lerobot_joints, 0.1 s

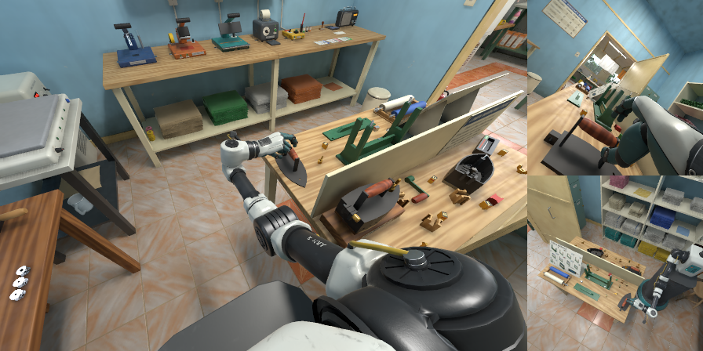R joints 40 0 46 -81 -97 96, 541 -400 101, -10 -70 -71, -9 -71 70, 56, tips 15 11 124, 24 82 125, 6 82 125, -10 40 66, -21 39 60. Torso joints 354. Base. Head -29 47. Camera 78 -41 613, 57 -32 -75, -48 -88 1
{"j1.pos": 40.5, "j2.pos": -0.4, "j3.pos": 46.1, "j4.pos": -81.3, "j5.pos": -97.1, "j6.pos": 96.3, "grip.pos": 58, "thumb_x.pos": 15.1, "thumb_y.pos": 11.4, "thumb_z.pos": 124.3, "index_x.pos": 23.6, "index_y.pos": 82.2, "index_z.pos": 125.4, "middle_x.pos": 6.1, "middle_y.pos": 82.3, "middle_z.pos": 125.1, "ring_x.pos": -9.8, "ring_y.pos": 39.8, "ring_z.pos": 66.1, "little_x.pos": -21.4, "little_y.pos": 39.1, "little_z.pos": 59.6, "t1.pos": 354.2, "forward.pos": 0.0, "left.pos": 0.0, "turn_left.pos": 0.0, "pan.pos": -28.6, "tilt.pos": 47.1}

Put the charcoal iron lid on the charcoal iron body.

{"j1.pos": 40.4, "j2.pos": -0.1, "j3.pos": 45.8, "j4.pos": -81.0, "j5.pos": -96.7, "j6.pos": 96.6, "grip.pos": 58, "thumb_x.pos": 15.1, "thumb_y.pos": 11.3, "thumb_z.pos": 124.3, "index_x.pos": 23.6, "index_y.pos": 82.3, "index_z.pos": 125.4, "middle_x.pos": 6.1, "middle_y.pos": 82.4, "middle_z.pos": 125.0, "ring_x.pos": -9.9, "ring_y.pos": 39.9, "ring_z.pos": 66.2, "little_x.pos": -20.8, "little_y.pos": 39.1, "little_z.pos": 59.3, "t1.pos": 354.2, "forward.pos": 0.0, "left.pos": 0.1, "turn_left.pos": 0.0, "pan.pos": -28.5, "tilt.pos": 47.1}
